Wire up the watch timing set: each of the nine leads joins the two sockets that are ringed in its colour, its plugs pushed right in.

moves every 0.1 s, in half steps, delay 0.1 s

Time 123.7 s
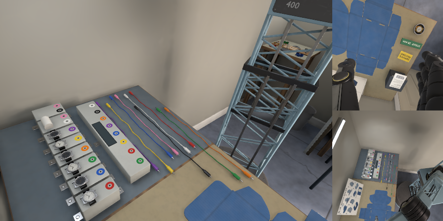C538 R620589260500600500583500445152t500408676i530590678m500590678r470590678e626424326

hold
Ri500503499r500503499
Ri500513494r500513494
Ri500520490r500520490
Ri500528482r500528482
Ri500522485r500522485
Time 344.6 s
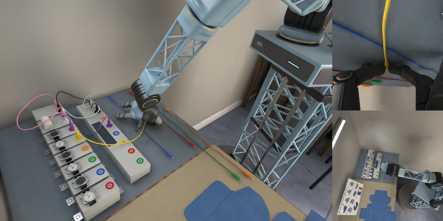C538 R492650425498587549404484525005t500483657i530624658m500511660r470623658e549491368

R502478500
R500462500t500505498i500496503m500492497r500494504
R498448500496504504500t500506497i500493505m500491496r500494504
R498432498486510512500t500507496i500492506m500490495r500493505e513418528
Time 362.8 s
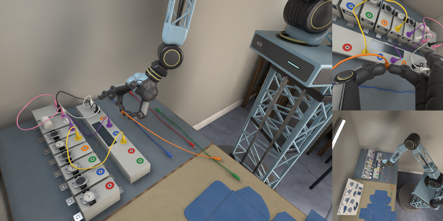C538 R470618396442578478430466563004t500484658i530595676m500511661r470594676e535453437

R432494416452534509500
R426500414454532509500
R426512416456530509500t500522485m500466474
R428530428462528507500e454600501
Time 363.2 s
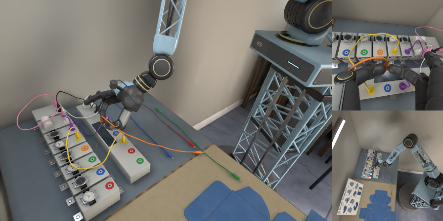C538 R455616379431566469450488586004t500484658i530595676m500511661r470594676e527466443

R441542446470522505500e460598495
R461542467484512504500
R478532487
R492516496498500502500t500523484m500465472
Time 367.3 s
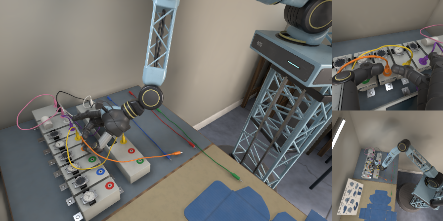C538 R443628367422554470464500593016t500479659i530607670m500519661r470607670e518489440

Ri500510492m500498499r500511491
Ri500509492r500508493
R500500500i500511491r500506495
Rr500504497
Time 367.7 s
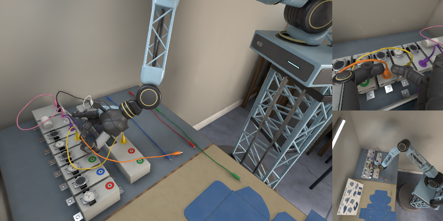C538 R442628367422554470464500593013t500481658i530617663m500517660r470622659e518489439

Rt500502500i500505495m500498500
Rt500505500m500495500
hold
Rt500505500m500495500
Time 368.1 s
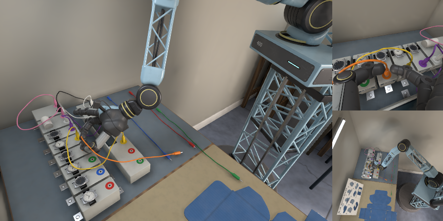C538 R442628367422554470464500593008t500483658i530624657m500514660r470625657e518489439

Rt500504500m500495500
Rt500499500m500499500
R500506500t500507495i500497503m500487493r500498502
R500512500t500515489i500495505m500475483r500495505
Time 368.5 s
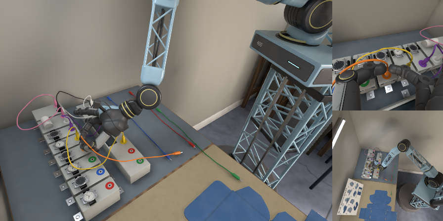C538 R442628367422554470464500593003t500485659i530624657m500512661r470625657e518489439

R500516500t500521485i500492506m500468475r500491507
R500520500i500492506m500469476r500491507
R502522500t500520487i500492506r500492506
R502524500i500492505r500492505
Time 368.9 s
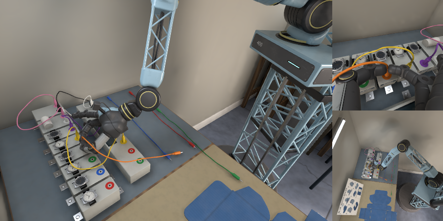C538 R442630366421554470464500593000t500487657i530616664m500510659r470616664e517491439

R502526502i500492505r500492505
R502530502i500492505r500492505
R504534502i500492505m500470478r500492505
R504538502i500492505r500492505
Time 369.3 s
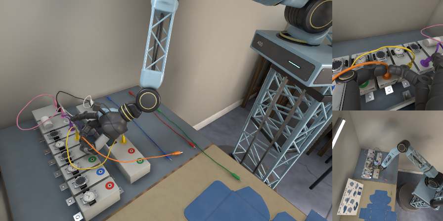C538 R441630366421554470464500593000t500487656i530607670m500510658r470606671e517492439

R504540502i500492504r500492504
Ri500493504
R504542502
Ri500496502r500497501
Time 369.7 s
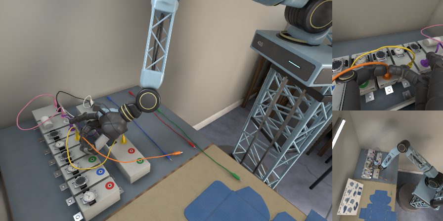C538 R441630366421554470464500593000t500487656i530598675m500510658r470597675e517492439

hold
hold
R502528500500500500500t500516490i500503498m500473482r500502499
R500518498t500506496i500515492m500487492r500514493
R500510498t500494501i500522487m500504500r500517491
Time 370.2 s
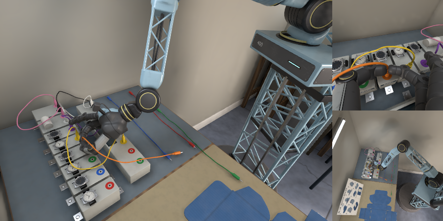C538 R441630366421554470464500593000t500487656i530596676m500510658r470596676e517492439

R500500498t500490502i500521486m500511502r500521487
R506476500t500489503i500516489m500512503r500516489
R514444504t500491503i500511491m500512503r500513489
R528414511t500496501m500504501
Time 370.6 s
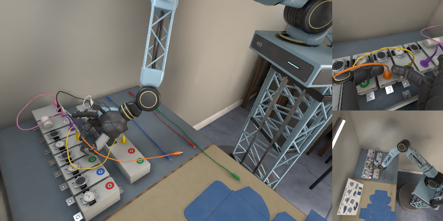C538 R442627366421554470464500593018t500479657i530620661m500520660r470619662e517490439

R536400515
R542394515498498498500m500498500
R546394517496496492500
R556402519493492476500t500501499r500501500
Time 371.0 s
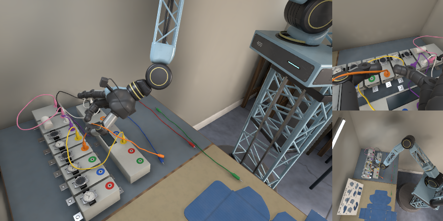C538 R450607369422554469464501593023t500475658i530624657m500522660r470624657e524471443

R567412522489488462500
R584432520489486452500t500501499
R593454520493486446500t500501499
R592482514497486444500
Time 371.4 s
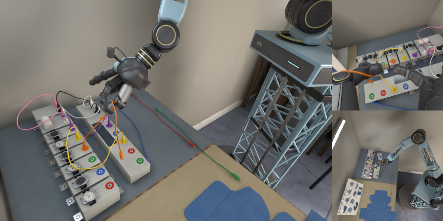C538 R465591373441570460460518590022t500476658i530624657m500521660r470625656e537449455

R588498512503486444500t500501499
R584508510509488446500
R582510508515490448500e532464423
R582514506521492449500e524478415
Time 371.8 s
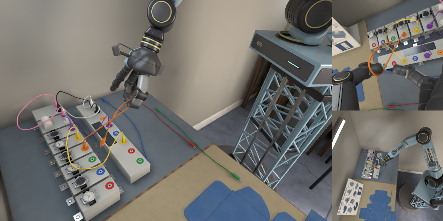C538 R484591375474587459462530587021t500477658i530625657m500521660r470625657e547437454

R580516510527494451500e518490412
R580518508531494453500e510500408
R580518506535494457500e504510408
R580524506541494461500e498522408
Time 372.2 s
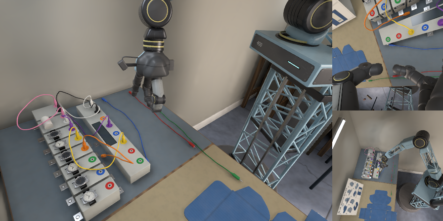C538 R502595377507597475468526591021t500477657i530625657m500521660r470625657e551434438

R578534506543494465500e493534404
R572550502545494471500e485548400
R566564500547494477500e483562392
R556580499548492483500t500499501e481580379
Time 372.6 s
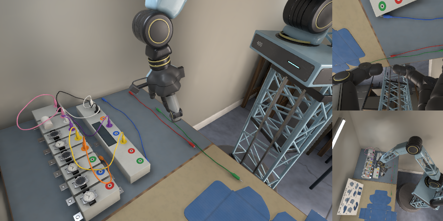C538 R518602379530595504469506595021t500477657i530625657m500521660r470625657e550440419

R540594497548492489500
R526608497538494493500
R512618496522496497500
R502618500
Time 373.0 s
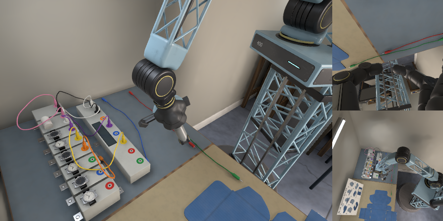C538 R526621379537587533465481592021t500477658i530625657m500521660r470625657e546458395

R500608500e469586473
R500588500e474568485
R500562500
R500534500
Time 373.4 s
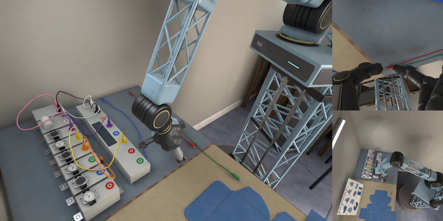C538 R526642379538586534464479591021t500477658i530625657m500521660r470625657e540477388

R502516500
hold
hold
hold
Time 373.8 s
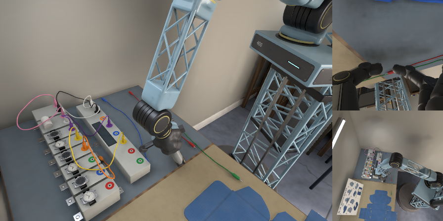C538 R526645379537586534464480591021t500477658i530625657m500521660r470625657e539480387

R498480502
R494458506
R473438519498500504500
R451434533494500508500
R431440544492500510500
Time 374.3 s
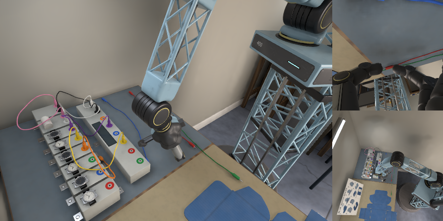C538 R524638381536587534464480591021t500477658i530625657m500521660r470625657e540474389

R425450552490500510500e490454566
R421458554490500512500
R417464556488500512500
R418466556488500512500
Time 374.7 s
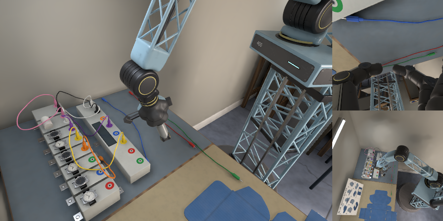C538 R508627391529592527466483592021t500477658i530625657m500521660r470625657e539463402

R419466556490500512500
R425470552492500512500
R433474544492500510500
R449480533494500508500
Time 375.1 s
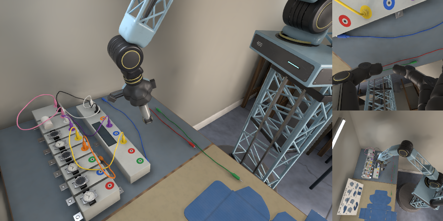C538 R492620402521596520467488594021t500477658i530625657m500521660r470625657e537458414

R467486521
R486494510
hold
hold
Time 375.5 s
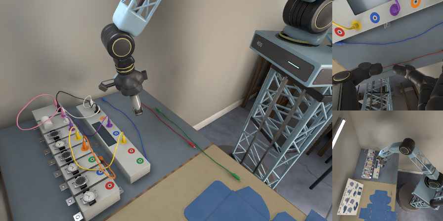C538 R484617407518597517467490594021t500477658i530625657m500521660r470625657e536457419

hold
R506486490500500502500e508486504
R513468476500498502500
R521444459500494506500
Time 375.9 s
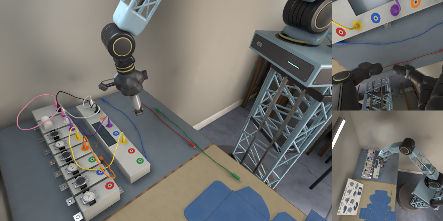C538 R484615405517597517467489594021t500477658i530625657m500521660r470625657e537456419

R524430443502490508500
R522430427504486510500
R514438418504484510500
R506452410504484510500
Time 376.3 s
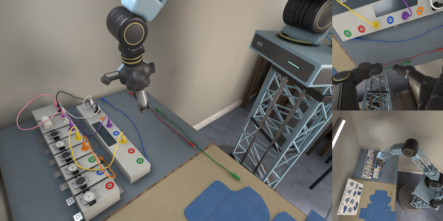C538 R489602393510598519460486591021t500477658i530625657m500521660r470625657e546446413

R499462404504484512500
R493476400506484512500e528502443
R485484400506484512500
R481494401504484512500
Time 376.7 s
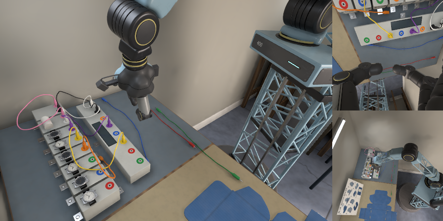C538 R488595373499597523452479585021t500477658i530625657m500521660r470625657e555443402

R479498399504484514500
R481498399504484514500
R481500399504484512500
R479508401502484512500
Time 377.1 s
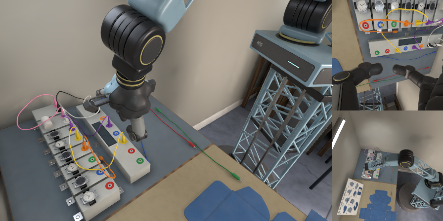C538 R483594352488596525444472578021t500477658i530625657m500521660r470625657e558449389

R479516403502486512500e505548446
R482530418502488510500
R486542436502492508500
R489542462
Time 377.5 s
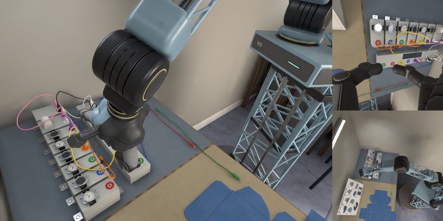C538 R479598333479594526439467572021t500477658i530625657m500521660r470625657e559459378

R494532482
R498518496
hold
hold
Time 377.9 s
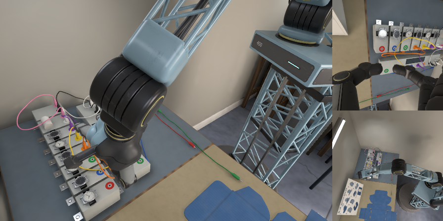C538 R477604329478594526439466572021t500477658i530625657m500521660r470625657e558466372

hold
R502504504494498504500
R504512506490496508500
R508518510482494512500
R510524510478492513500
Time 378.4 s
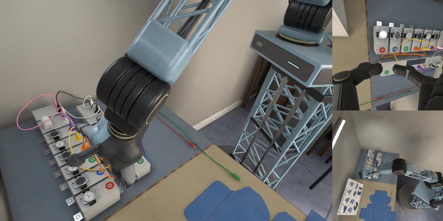C538 R478605330475594522439467572021t500477658i530625657m500521660r470625657e559464373

R510524512474490515500
R510526510474490517500
R506526510474490517500
R506528506474490517500
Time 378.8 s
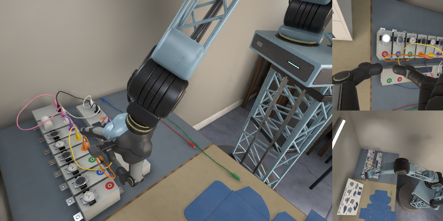C538 R479610331464593504438473573021t500477658i530625657m500521660r470625657e564457374

R500530506474492517500
R496534504478494515500
R490536500486496510500
R484536498
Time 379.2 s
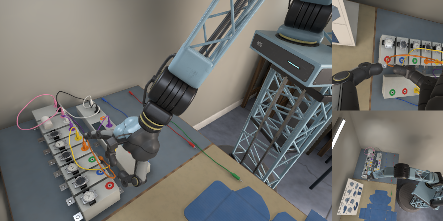C538 R479617332454587485436479574021t500477658i530625657m500521660r470625657e571460366

R484528498
R490518498
R496508498
hold
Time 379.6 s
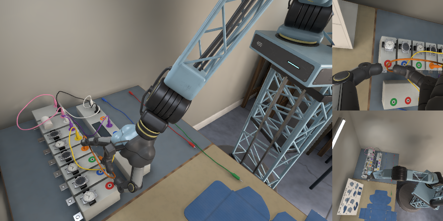C538 R476623331452586483436480574021t500477658i530625657m500521660r470625657e570466363

hold
hold
Rt500502500m500498500
Rt500505500m500495500
Rm500495500
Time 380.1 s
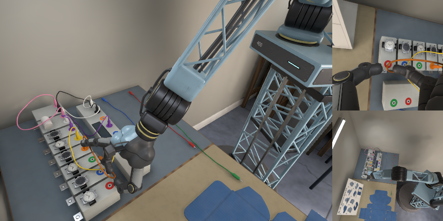C538 R476623331452586483436479574021t500477658i530625657m500521660r470625657e570466362

Rt500505500m500495500
Rt500504500m500495500
Rt500503500m500495500
Rt500504500m500495500
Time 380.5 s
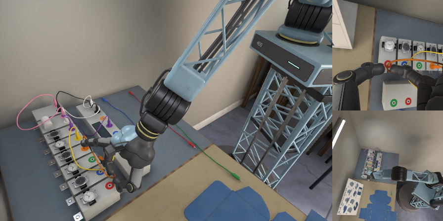C538 R476623331452586483436479574010t500482658i530625657m500515660r470625657e570466362

Rt500504500m500495500
Rt500504500m500495500
Rt500505499m500496500
Rt500505499
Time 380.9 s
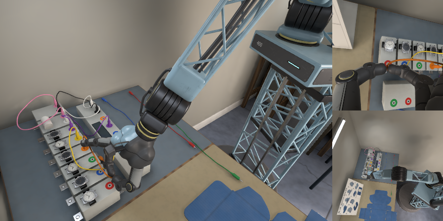C538 R476623331452586483436479574000t500486659i530625657m500509660r470625657e570466362

Rt500505499m500495499
Rt500505499m500494499
Rt500502499
Rt500503498i500499501m500495497r500499501
Rt500506496i500495504m500491494r500496504
Rt500508495i500493506m500489493r500491507
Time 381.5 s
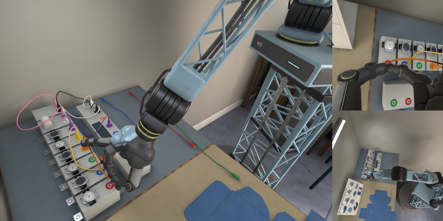C538 R476623331452586483436479574000t500488660i530624657m500507662r470625657e570466362

Ri500492506r500491507
Ri500492506r500492506
Ri500492506r500492506
Ri500492505r500492505
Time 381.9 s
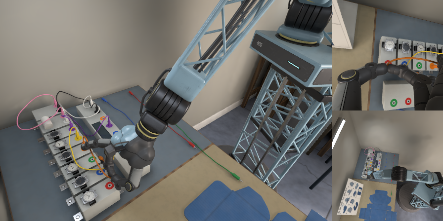C538 R476623331452586483436479574000t500489659i530615664m500507662r470615665e570466362

Ri500492505r500492505
Ri500492505r500492505
Ri500492504r500492505
Ri500493504r500492505
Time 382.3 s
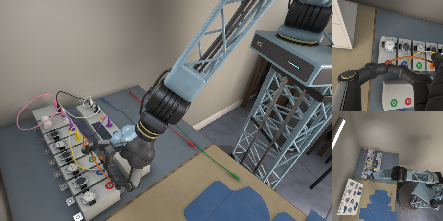C538 R476623331452586483436479574000t500489659i530606670m500507662r470605671e570466362

Ri500494504r500495503
Rt500504496i500502500m500493494r500503498
Rt500498498i500514491m500502497r500513492
Rt500493498i500523485m500508498r500523484
